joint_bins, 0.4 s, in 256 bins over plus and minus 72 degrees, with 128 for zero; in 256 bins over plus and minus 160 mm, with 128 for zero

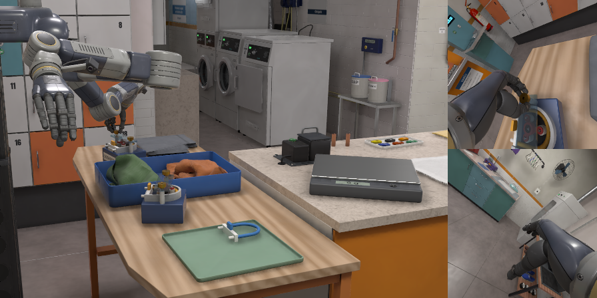R joints 37 90 76 123 -43 -86 -75, 83 -627 425, 0 -34 -94, 14 -93 34, 96, tips 15 -12 123, 21 106 124, 4 106 125, -13 107 122, -28 104 102. L joints 34 47 32 52 -58 -86 77, 342 663 139, 0 -1 -100, 71 -70 0, 19, tips 15 -30 124, 24 -63 126, 6 -64 125, -10 -40 62, -21 -39 56. Torso joints 706. Base. Camera 48 -1781 699, 29 92 -26, 95 -30 1

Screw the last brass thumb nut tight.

128 128 128 128 128 128 128 255 128 128 128 128 128 128 128 128 128 128 128 128 128 128 128 132 105 127 164 178 156 35 10 128 128 128 128 129 128 128 128 128 128 128 125 127 128 127 128 128 128 128
